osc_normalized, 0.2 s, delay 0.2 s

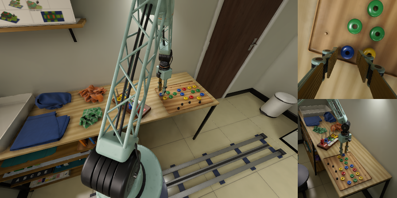R -410 -598 59, 0 0 -100, -17 99 0, 50. Base. Head -108 44. Camera -45 132 727, -22 -69 -69, -95 31 0

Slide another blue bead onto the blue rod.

[-0.001, 0.000, -0.043, 0.000, 0.000, 0.000, 0.43, 0.000, 0.000, 0.000, 0.000, 0.000]
